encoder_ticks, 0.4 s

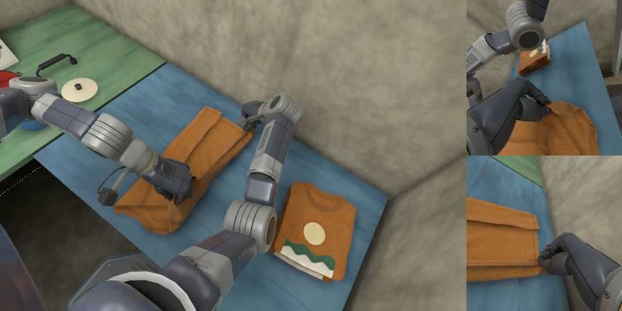R joints 5 57 -27 41 50 -68 -48, 660 -59 840, 1 1 -100, 54 84 1, 0, tips 15 47 124, 22 51 126, 3 53 126, -13 47 121, -28 49 110. L joints 29 57 -91 123 46 -72 24, 309 -46 905, 0 0 -100, -41 91 0, 0, tips 15 -38 125, 22 -52 126, 6 -51 126, -12 -47 121, -28 -49 109. Torso joints 561. Base. Camera 133 -249 1531, 50 21 -84, 53 -84 11
2099,2697,1738,2515,2613,1273,1497,0,15,47,124,22,51,126,3,53,126,-13,47,121,-28,49,110,2379,2695,1011,3442,2571,1229,2320,0,15,-38,125,22,-52,126,6,-51,126,-12,-47,121,-28,-49,109,561,0,0,2048

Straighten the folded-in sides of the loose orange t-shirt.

2077,2699,1737,2496,2610,1296,1504,0,19,78,105,19,32,116,5,41,121,-13,47,121,-28,49,110,2558,2661,895,3505,2493,1253,2339,0,20,-78,105,19,-31,116,5,-40,120,-12,-47,121,-28,-49,109,562,0,0,2048
